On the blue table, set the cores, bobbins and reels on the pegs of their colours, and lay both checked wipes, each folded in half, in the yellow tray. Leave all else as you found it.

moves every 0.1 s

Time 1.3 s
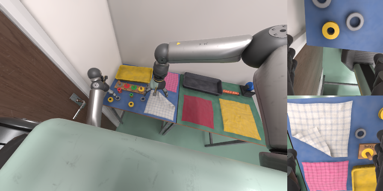C558 R521642343501600500402501522126t500425645i523574647m500574647r477574647e581541311 L427668357500600500597500478126t500576645i523426647m500426647r477426647e432638271

R501499499 L501499499
R504500498500502500500 L500501500500501500500t500496500i500504500m500504500r500504500
R508501497500504500500 L500504501500502500500t500493500i500508500m500508500r500508500
R515504497500508500500 L499508502500504500500t500490500i500510500m500510500r500510500
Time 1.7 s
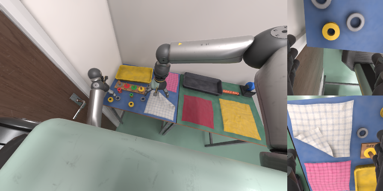C558 R524642342501600500403501526126t500425645i523574647m500574647r477574647e582541311 L427670358500600500597500476121t500571645i523432647m500432647r477432647e433638272

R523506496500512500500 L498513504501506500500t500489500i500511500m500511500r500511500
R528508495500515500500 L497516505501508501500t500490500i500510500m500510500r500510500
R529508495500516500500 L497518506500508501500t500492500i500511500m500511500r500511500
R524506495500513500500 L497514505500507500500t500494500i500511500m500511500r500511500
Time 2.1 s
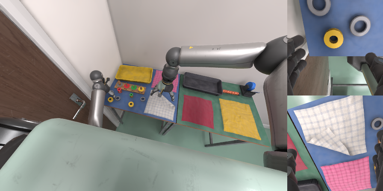C558 R535646341501600499411501547126t500425645i523574647m500574647r477574647e591544308 L425677361500600500594500465098t500560646i523444647m500444647r477444647e434638272

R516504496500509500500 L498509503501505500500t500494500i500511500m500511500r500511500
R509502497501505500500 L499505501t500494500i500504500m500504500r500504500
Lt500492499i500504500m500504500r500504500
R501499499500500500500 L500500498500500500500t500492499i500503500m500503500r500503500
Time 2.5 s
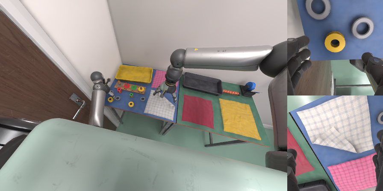C558 R538647340501600500415501552126t500425645i523574647m500574647r477574647e595546306 L425679362500600501592500462084t500553645i523452647m500452647r477452647e436638273

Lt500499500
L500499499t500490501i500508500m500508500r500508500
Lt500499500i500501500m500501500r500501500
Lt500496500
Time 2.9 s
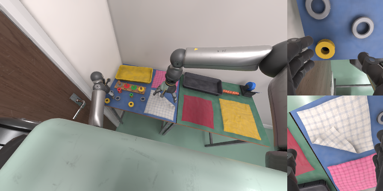C558 R538647340501600500414501552126t500425645i523574647m500574647r477574647e595546306 L425679361500600501592500462074t500548646i523456647m500456647r477456647e436638273

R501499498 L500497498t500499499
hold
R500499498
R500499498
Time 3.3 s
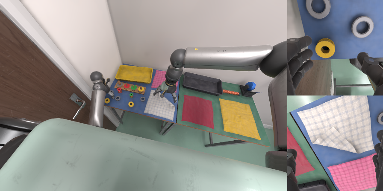C558 R538647340501600500414501552126t500425645i523574647m500574647r477574647e595546306 L425679361500600501592500462074t500547645i523455647m500455647r477455647e435638273

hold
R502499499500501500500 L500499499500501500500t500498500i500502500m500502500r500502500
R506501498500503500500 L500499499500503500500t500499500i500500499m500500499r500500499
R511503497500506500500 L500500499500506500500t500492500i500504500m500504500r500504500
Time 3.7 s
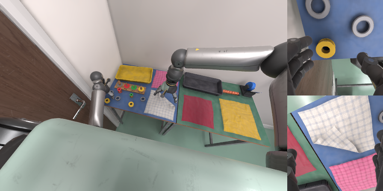C558 R540647340501600500416501554126t500425645i523574647m500574647r477574647e596546306 L425679361500600500591500459073t500546645i523456646m500456646r477456646e436638273

R519505496500510500500e512502494 L499501498500511500500t500499500i500501500m500501500r500501500
R527507495500514500500e519503490 L498501498500515500500t500499500
R531508495500517500500e524506487 L497501497500517500500t500490499i500507500m500507500r500507500
R534510494500518500500e523508486 L496501497500518500500t500499500i500502500m500502500r500502500
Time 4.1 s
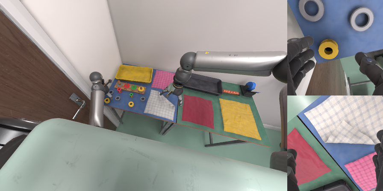C558 R551650338501600499430501571126t500425645i523574647m500574647r477574647e604547302 L423679361500600500580500440064t500541645i523459647m500459647r477459647e437638272

R534509494500518500500 L497501498500518500500t500494500i500503500m500503500r500503500
R532509494500518500500 L496501498500518500500t500503500i500499500m500499500r500499500
R532510494500518500500 L496502498500519500500
R533510495501518500500 L496502498500519500500
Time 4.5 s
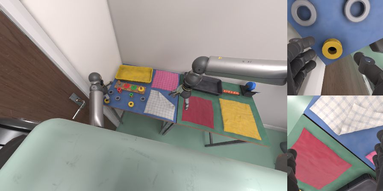C558 R565655336500600499452501588126t500425645i523574647m500574647r477574647e614550295 L421680360500600500560500420063t500541645i523460647m500460647r477460647e438638272

R534509495501519500500 L497501498500519500500
R533509494500518500500e517505484 L497501498500518500500
R532509494500518500500e515503485 L496501498500518500500
R533510495500518500500 L495502498500518500500
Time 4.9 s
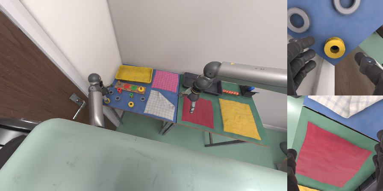C558 R579660334500600500478500597126t500425645i523574647m500574647r477574647e622553287 L420682360500600500535500407064t500542645i523460647m500460647r477460647e440638272

R532510495500518500500 L496502497500518500500
R532509495500518500500 L496501498500518500500
R533509495500519500500 L496501498500518500500
R533509494500518500500 L497501498500516500500
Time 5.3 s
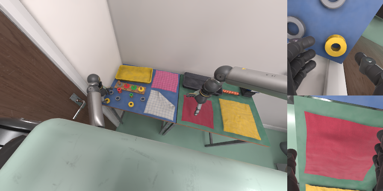C558 R593664332499600499505501600126t500425645i523574647m500574647r477574647e628557279 L418683359500600500509500400064t500542645i523460647m500460647r477460647e441638273

R530508494500517499500 L497501498500511500500
R527507495501515499500 L498501499500507500500
R520505496501511500500
R513503497500507500500e502500497 L499500499500501500500
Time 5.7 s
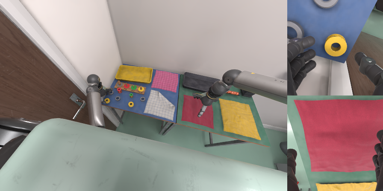C558 R604667330500600500525500597126t500425645i523574647m500574647r477574647e632559273 L418683359500600500500500400064t500542645i523460647m500460647r477460647e441638273

R505501499500503500500
hold
L499499499
hold
hold
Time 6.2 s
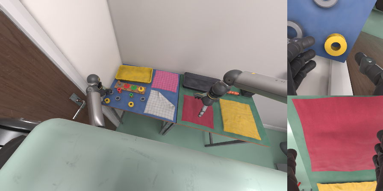C558 R605667330500600500526500597126t500425645i523574647m500574647r477574647e632558273 L418683359500600500500500400064t500542645i523460647m500460647r477460647e441638273

hold
R499499499 L499500499
R498499499
L499500499
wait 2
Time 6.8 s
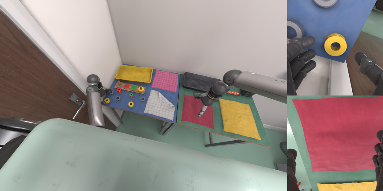C558 R604667330500600500526500597126t500425645i523574647m500574647r477574647e632558273 L417683359500600500500500400064t500542645i523460647m500460647r477460647e441638273

L499511498501500500500t500498500i500502500m500502500r500502500
L499522498t500494500i500506500m500506500r500506500
L499523498t500491500i500509500m500509500r500509500
L499516500t500488500i500511500m500511500r500511500
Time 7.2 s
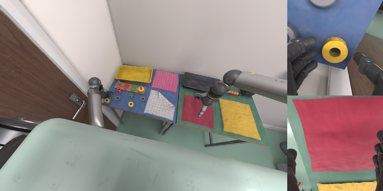C558 R604667330500600500526500597126t500425645i523574647m500574647r477574647e632558273 L417690359500600500500500400056t500538645i523464647m500464647r477464647e440639271

L500509500t500488500i500512500m500512500r500512500
Lt500488500i500512500m500512500r500512500
Lt500488500i500512500m500512500r500512500
Lt500499500m500501500
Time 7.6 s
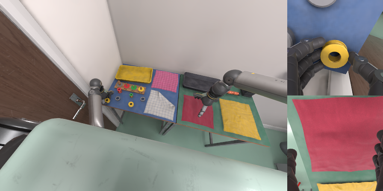C558 R604667330500600500526500597126t500425645i523574647m500574647r477574647e632558273 L417693359500600501500501400038t500528645i523477647m500473648r477477647e440639271

Lt500496498i500500499m500504498r500500499
L499498499t500491497i500500499m500508497r500500499
L500491499t500486495i500501498m500510497r500501498
L503484500501499500500
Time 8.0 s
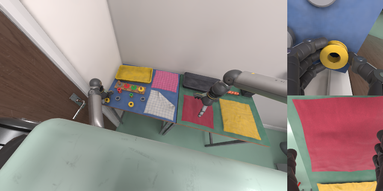C558 R604667330500600500526500597126t500425645i523574647m500574647r477574647e632558273 L417692359500600501500501400036t500526644i523480646m500472647r477480646e440639271

L515483505501494500500t500487496i500505499m500513497r500505499
L528485511500488500500m500515496
L537488515500484500500m500516496
R500499500 L542490517500482499500t500488497
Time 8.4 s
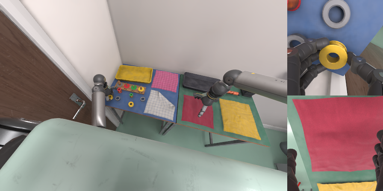C558 R604667330500600500526500597126t500425645i523574647m500574647r477574647e632558273 L428685363499600501515502401035t500524644i523482645m500472647r477482645e441638273

L544491517500481499500
L543490517500481500500
L543490517500481500500
L543490517500481499500
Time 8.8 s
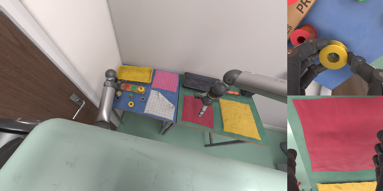C558 R604667330500600500526500597126t500425645i523574647m500574647r477574647e632558273 L447681371499600501543501410035t500524644i523482645m500472647r477482645e443636280

L544491517500481499500
L544490518501481499500
L544490517501481500500
L544490517500481500500
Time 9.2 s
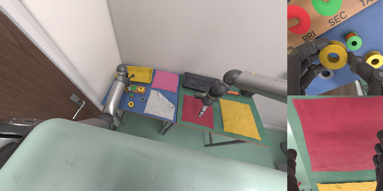C558 R604667330500600500526500597126t500425645i523574647m500574647r477574647e632558273 L466678378499600501567501425035t500524644i523482645m500472647r477482645e447632290

L544491517500481499500
L543492517501481499500
L541495516501482500500
L538497515500484500500
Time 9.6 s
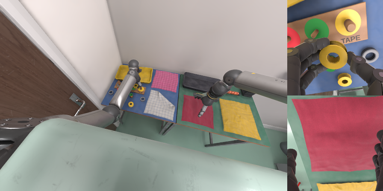C558 R604667330500600500526500597126t500425645i523574647m500574647r477574647e632558272 L485675386499600501585501447035t500524644i523482645m500472647r477482645e456626300

L528499511500488499500
L518499506501492499500
L507499502501496500500
L501499500
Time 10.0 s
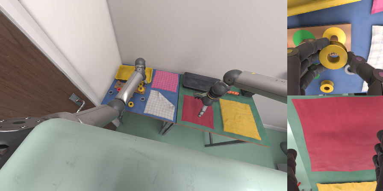C558 R604667330500600500526500597126t500425645i523574647m500574647r477574647e632558272 L494675389499600501591501459035t500524644i523482645m500472647r477482645e462621305

hold
L499499499500500499500
hold
hold
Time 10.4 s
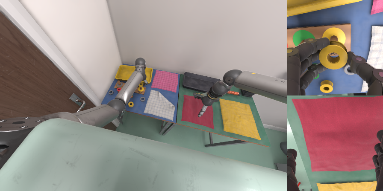C558 R604667330500600500526500597126t500425645i523574647m500574647r477574647e632558272 L495675389500600501591500459035t500524644i523482645m500472647r477482645e462621305

L498499499
hold
L497499499
L497499499
hold
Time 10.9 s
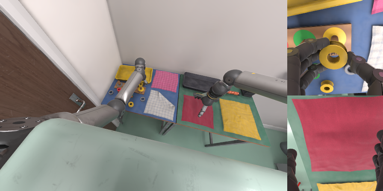C558 R604667330500600500526500597126t500425645i523574647m500574647r477574647e632558272 L494675390500600501591500459035t500524644i523482645m500472647r477482645e462621305

hold
L500502499502500502500
L501505499503500504500
L500507499503500504500
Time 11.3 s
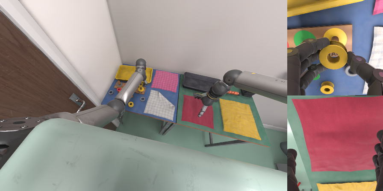C558 R604667330500600500526500597126t500425645i523574647m500574647r477574647e632558272 L494676390497600503591504459035t500524644i523482645m500472647r477482645e462621305

L500508500502500502500
L499510499501500501500
L500513499
L499520498
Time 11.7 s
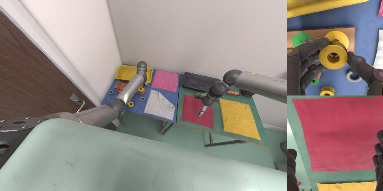C558 R604667330500600500526500597126t500425645i523574647m500574647r477574647e632558272 L494681390494600505591507459035t500524644i523482645m500472647r477482645e462621304

L499523499
L498520499
L499512499
L499505499
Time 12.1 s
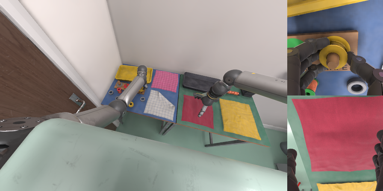C558 R604667330500600500526500597126t500425645i523574647m500574647r477574647e632558272 L494689390495600505591507459035t500524644i523482645m500472647r477482645e464621304

L499501499
hold
hold
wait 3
L500498499
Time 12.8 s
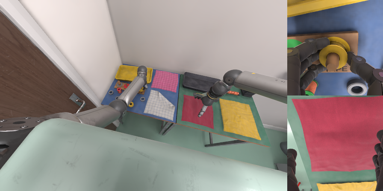C558 R604667330500600500526500597126t500425645i523574647m500574647r477574647e632558272 L495690390495600505591507459035t500524644i523482645m500472647r477482645e464621304

hold
L499499499
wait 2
Lt500494498i500501499m500508498r500501499
L499500499t500499500i500501500m500501500r500501500
Lt500501500i500499500m500499500r500499500
Li500499500r500499500
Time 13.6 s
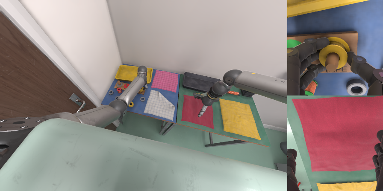C558 R604667330500600500526500597126t500425645i523574647m500574647r477574647e632558272 L495690390495600505591507459038t500525644i523481646m500470647r477482646e464621304

Lt500501500i500499500m500499500r500499500
L499498499t500501500i500498500r500498500
L499491499t500506500i500494500m500496500r500494500
L499482499t500511500i500485500m500491499r500485500
L499469495t500513501i500484501m500489500r500483501
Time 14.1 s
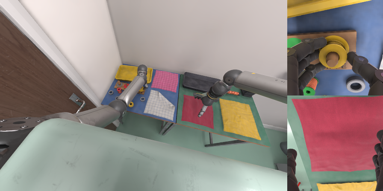C558 R604667330500600500526500597126t500425645i523574647m500574647r477574647e632558272 L495686390495600505591507459045t500530644i523475646m500467647r477476646e463621304

L500463488t500513501i500484501m500489500r500484501
L501478472499499498500t500512501i500487501m500490500r500487501
L503499456498498497500t500508500i500492500m500494500r500492500
L504512449497498497500m500498500
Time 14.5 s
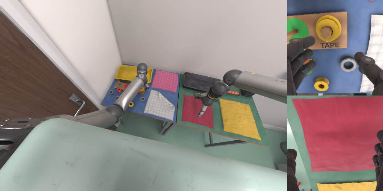C558 R604667330500600500526500597126t500425645i523574647m500574647r477574647e632558272 L496678379497600504592504460070t500543645i523459647m500455647r477459647e458628297

L504514453497499498500m500501500
L503511465498499498500m500502500
L502507477m500502500
L500503489
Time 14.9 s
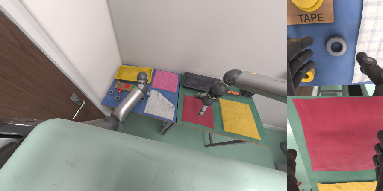C558 R604667330500600500526500597126t500425645i523574647m500574647r477574647e632558273 L498682364500600502592501461071t500545645i523457647m500456647r477457647e454634286

L499501496499500500500
hold
hold
L499512499t500499500i500502500m500501500r500502500
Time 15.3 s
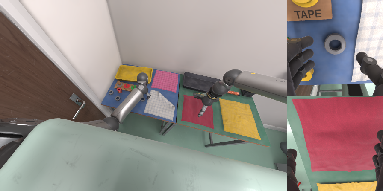C558 R604667330500600500526500597126t500425645i523574647m500574647r477574647e632558273 L498683363500600501592501461071t500545645i523457647m500456647r477457646e454634285

L498523499t500495500i500505500m500505500r500505500
L498524499t500492500i500509500m500508500r500509500
L499517500500500499500t500489500i500511500m500511500r500511500
L499509499t500488500i500512500m500512500r500512500
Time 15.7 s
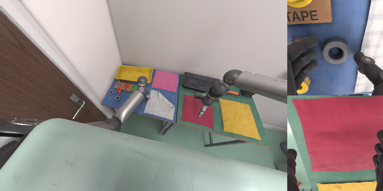C558 R604667330500600500526500597126t500425645i523574647m500574647r477574647e632558273 L498692363500600500592500461059t500539645i523464647m500463647r477464647e457634283

L499502499t500488500i500512500m500512500r500512500
Lt500488500i500512500m500512500r500512500
Lt500488500i500512500m500512500r500512500
Lt500497499i500500499m500502499r500500499
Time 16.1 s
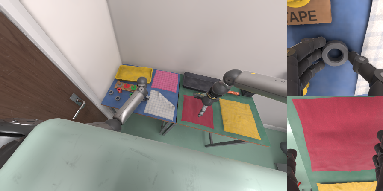C558 R604667330500600500526500597126t500425645i523574647m500574647r477574647e632558273 L498693363500600501592500461041t500530646i523478647m500471648r477478647e457634283

L499498499t500492497i500500499m500506498r500499499
L498492500t500487495i500501498m500510496r500500498
L496484502500499500500t500486495i500504499m500511497r500503499
L484480511500497500500t500485495i500506498m500515496r500506499
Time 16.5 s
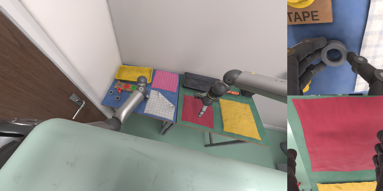C558 R604667330500600500526500597126t500425645i523574647m500574647r477574647e632558273 L497690363500600501592500462040t500527644i523478646m500469647r477479645e456634284

L470480520500494500500t500486496m500516496
L460482527500492500500
L457484530500492500500i500506499r500502499
L456485530500492500500
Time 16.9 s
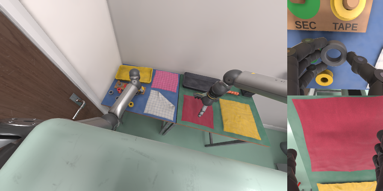C558 R604667330500600500526500597126t500425645i523574647m500574647r477574647e632558273 L482682374500600501596500472039t500527644i523479645m500470647r477480645e452632291

L457485530500492500500
L456484531500492500500
L457485530500492500500
L456488530501492500500
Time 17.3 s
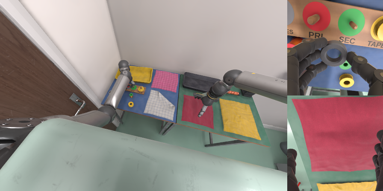C558 R604667330500600500526500597126t500425645i523574647m500574647r477574647e632558272 L464676388500600500599500483039t500527644i523479646m500470647r477480645e448627300

L455492531501492500500
L457496530500492501500
L460498528500493501500
L470500520501495500500
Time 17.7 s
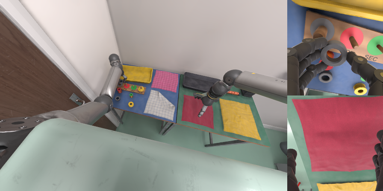C558 R604667330500600500526500597126t500425645i523574647m500574647r477574647e632558272 L446674401500600500600500495039t500527644i523479646m500470647r477480645e445618311

L480500513501496500500
L491499505
hold
hold
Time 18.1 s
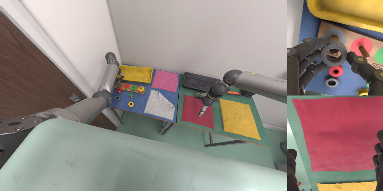C558 R604667330500600500526500597126t500425645i523574647m500574647r477574647e632558272 L441675405500600500600500498039t500527644i523479646m500470647r477480645e444615315

hold
hold
hold
L500499498
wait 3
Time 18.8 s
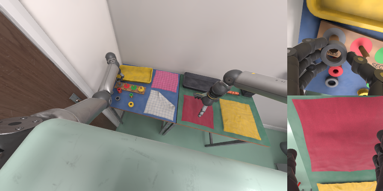C558 R604667330500600500526500597126t500425645i523574647m500574647r477574647e632558272 L441675404500600501600500498039t500527644i523479646m500470647r477480645e444616315

L500503499501500502500
L500507498502500503500
L500510498502500502500
L499512499e501501499
